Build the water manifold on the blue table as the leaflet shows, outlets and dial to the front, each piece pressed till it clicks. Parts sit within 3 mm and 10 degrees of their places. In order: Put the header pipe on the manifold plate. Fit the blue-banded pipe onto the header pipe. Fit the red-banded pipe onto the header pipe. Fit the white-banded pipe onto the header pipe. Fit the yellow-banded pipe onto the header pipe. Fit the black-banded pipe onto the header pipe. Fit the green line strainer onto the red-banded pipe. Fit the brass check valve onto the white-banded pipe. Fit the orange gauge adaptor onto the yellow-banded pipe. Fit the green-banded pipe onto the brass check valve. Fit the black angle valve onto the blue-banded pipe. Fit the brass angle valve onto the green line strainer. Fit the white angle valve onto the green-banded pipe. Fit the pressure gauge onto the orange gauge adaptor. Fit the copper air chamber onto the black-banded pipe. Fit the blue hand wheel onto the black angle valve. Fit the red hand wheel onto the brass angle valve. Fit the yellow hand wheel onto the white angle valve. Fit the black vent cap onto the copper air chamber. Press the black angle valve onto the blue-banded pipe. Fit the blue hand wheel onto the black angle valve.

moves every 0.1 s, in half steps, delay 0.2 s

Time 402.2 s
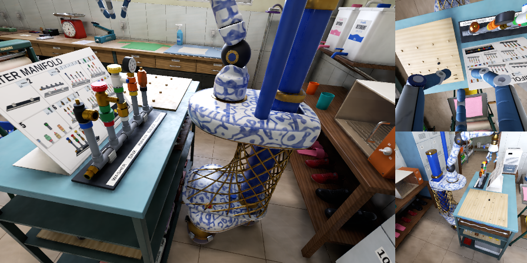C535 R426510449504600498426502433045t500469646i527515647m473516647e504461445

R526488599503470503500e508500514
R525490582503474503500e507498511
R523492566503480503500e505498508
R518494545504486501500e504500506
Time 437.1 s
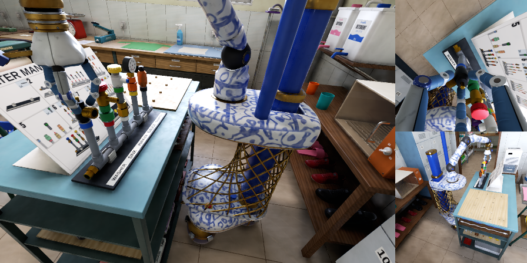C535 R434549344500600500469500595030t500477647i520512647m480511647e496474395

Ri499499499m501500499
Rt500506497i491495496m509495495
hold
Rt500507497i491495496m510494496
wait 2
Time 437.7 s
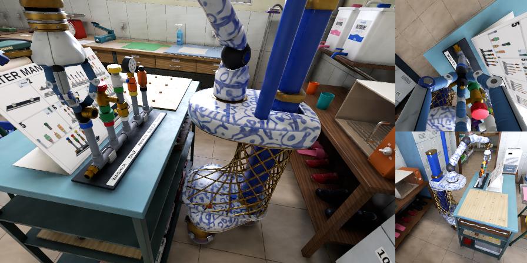C535 R434549344500600500469500595019t500484646i516509647m484509647e496474395

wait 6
R499500497
R499502496
R499506496
R501508498
R501512498i491496496
R501514498
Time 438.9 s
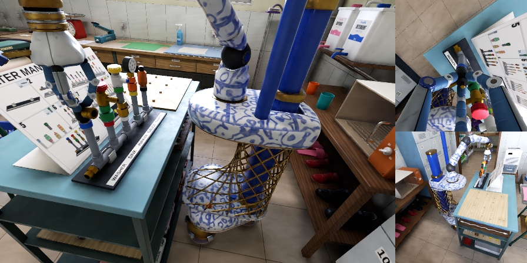C535 R434549343500600500469500595018t500484646i516509647m484509647e496475394

R501516498
R501518498
R503518497
R503518497
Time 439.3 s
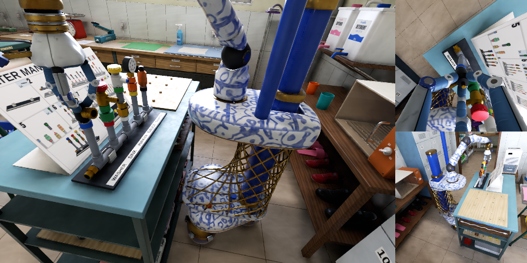C535 R434549343500600500469500595018t500485646i516510647m485510647e496475394

hold
hold
R504510495502500501500
R504504495503500503500
R504500495503498503500
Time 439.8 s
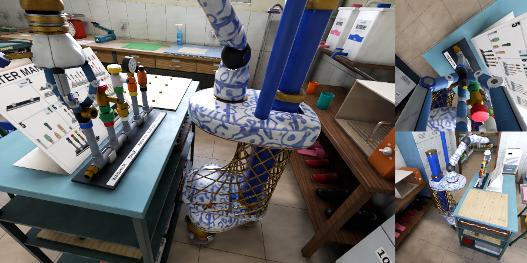C535 R434550343500600500469500595019t500486645i517511647m485511646e496475394

R506498496502498505500
R506498496504490506500
R506500496506484507500
R504502495504500506500
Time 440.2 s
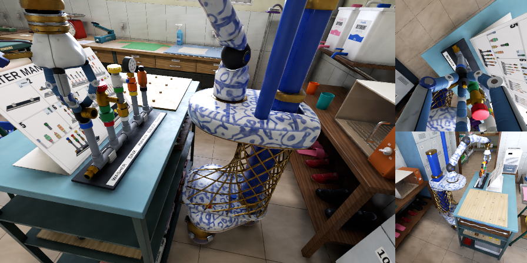C535 R434549343497600502469497595018t500486646i517511647m485510647e498474394

R503504497501520504500
R503506499499522502500
R502506501499516502500
R500508500500500500500
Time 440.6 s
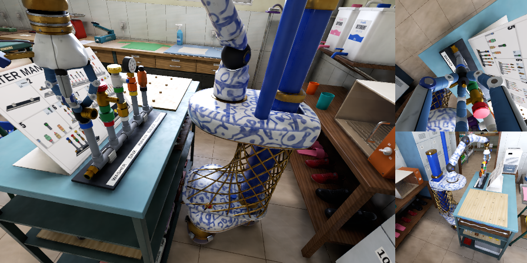C535 R435549342493600505470493595018t500486646i517510647m486510646e499474392

R500508500501486498500
R500508500501488498500i488496495m506495497
hold
hold
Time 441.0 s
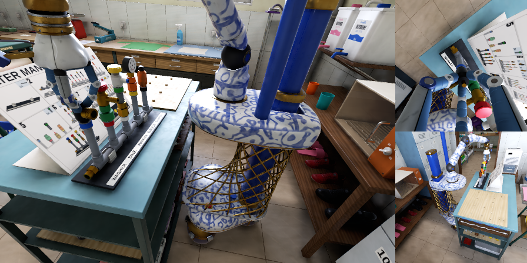C535 R435549342493600505471493595018t500486646i518509647m486510646e499474392

hold
hold
R499504502497500497500
R497500503495500492500
R497500503495500492500
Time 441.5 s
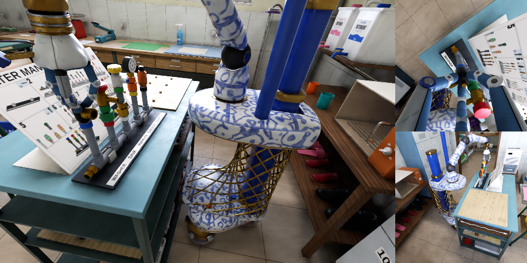C535 R435549342494600505469494595018t500486646i518510647m486510646e499474392

R497500503495500492500
R499500504496500494500
hold
R500500500i489497496m506496498
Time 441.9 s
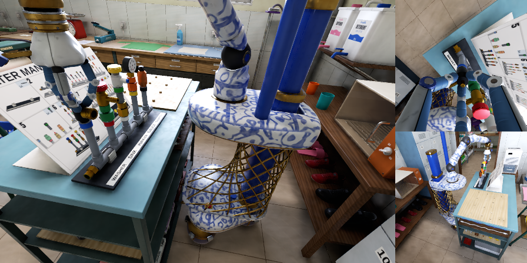C535 R434548343500600501469499595018t500485646i517509647m486509646e497475394

R500500500
Rt500504498i492497497m505497498
Rt500501499i497499499m502499499
Rt500499500i501500500m500500499
Rt500499500i501501500m499501500
Rt500498500i502501500m498501500
Rt500497500i502502500m498501500
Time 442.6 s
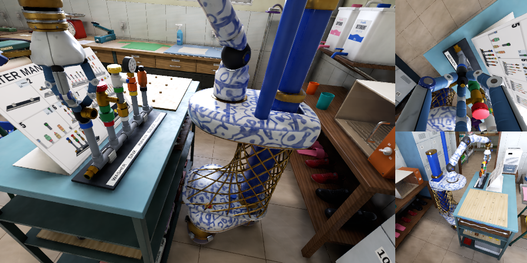C535 R434548343500600500469500595020t500484646i518509647m485509646e496475394

Rt500493500i505503500m494503500
Rt500493500i504503499m494503500
Ri502502499m496502500
hold
Ri499500500
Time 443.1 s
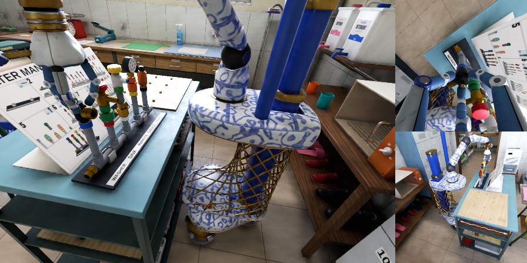C535 R434549343500600500469500595031t500477646i522512647m480512646e496475394

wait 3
Rt500504500i496498500m504497500
hold
Rt500504500i496498500m504497500
Rt500504500i496497500m504497500
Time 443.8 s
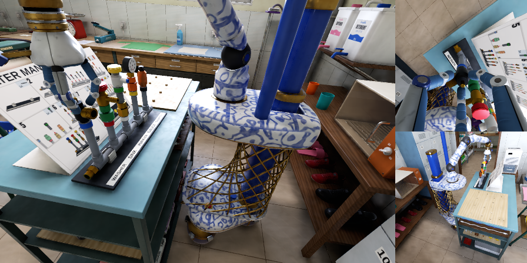C535 R434548343500600500469500595030t500477646i520512647m480512647e496475394

Rt500504500i496497500m504498500
Rt500504500i500500499m505498500
Rt500504500i500500499m500500499
Rt500502500
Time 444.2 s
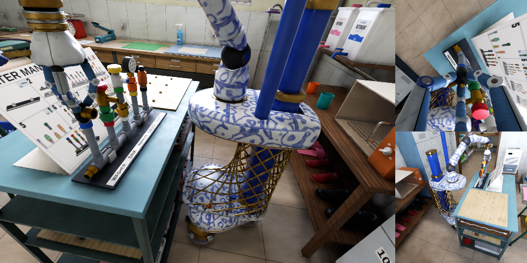C535 R434548343500600500469500595021t500482646i517510647m484509647e496475394

Rt500504498i490495497m509495496
Ri490494496
Rt500504498
Rt500505498
Rt500506497i490495495m509496496
Rt500507497i489495495m510496496
Rt500507496i487494494m511495494
Rt500508496i486493493m512494494
Rt500509496i485492493m513494493
Rt500509496i484492492m514493493
Rt500510495i483491491m515493492
Rt500511494i482491490m517492491
Rt500512494i481490489m518492490
hold
Ri479489488m519491489
R500498500
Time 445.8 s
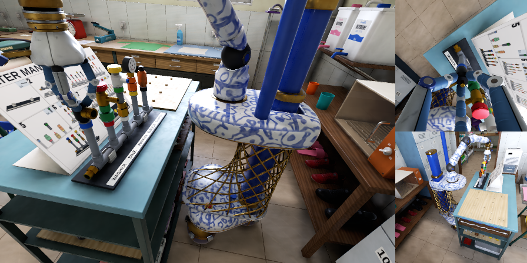C535 R434548343500600501469500595017t500485646i517509647m486508646e496475394

R500494500
R500488500
R500482500t500514492i477488486m522490487
R500478500t500517491i475487484m524488485
R501480498t500517490i473486482m526488483
R500480500t500514492i475487484m524489485
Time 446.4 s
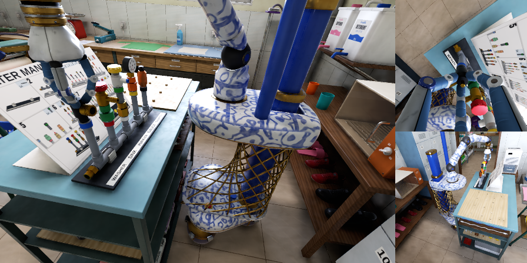C535 R434546343500600500469500595017t500486645i517509647m486508646e497474394

R499480502t500514493
R499482502i474486483m525489484
Rt500516491i472484481m527488482
hold
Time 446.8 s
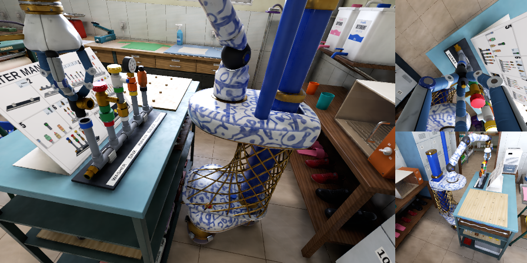C535 R434542343500600500469500595016t500486645i516510647m486508646e497474395

hold
hold
hold
R503508499507498505500
R506518500514496509500
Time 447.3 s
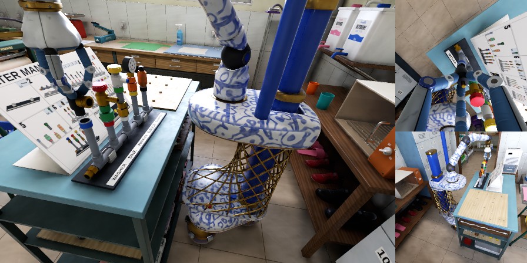C535 R434541343500600500469500595016t500487645i517510647m486508646e497474395

R506522500511496506500
R503520499m528488482
R500520500
R500516500
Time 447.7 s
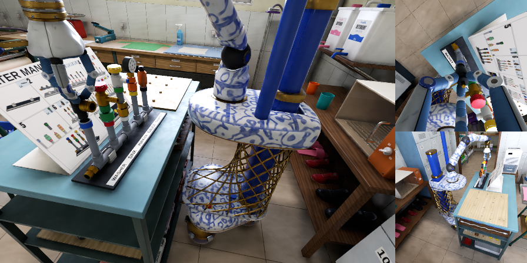C535 R435544343496600507467492594016t500487645i517510647m486508646e498474392

R500508500
hold
Rt500515492i471486480m528488481
hold
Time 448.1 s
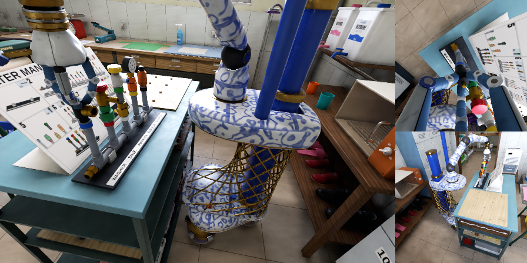C535 R435547343496600507467492594016t500487644i517510647m486508647e498475392

R501504498
R501512498
R503520499
R503526499t501514493
R503526499
R501530498t500515492i472483482m525483482
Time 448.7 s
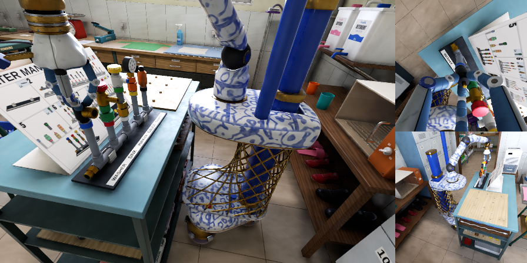C535 R435549343496600507467492594016t500488644i517510647m487509647e498475392

R501534498
hold
hold
R503522497
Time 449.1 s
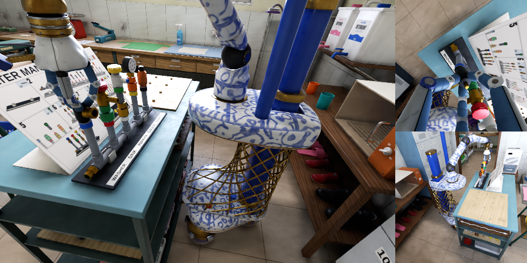C535 R435550343495600506467493594016t500490643i518512647m487511647e498475392

R503512497
R503504497
R503498497
R503496497
R503496499
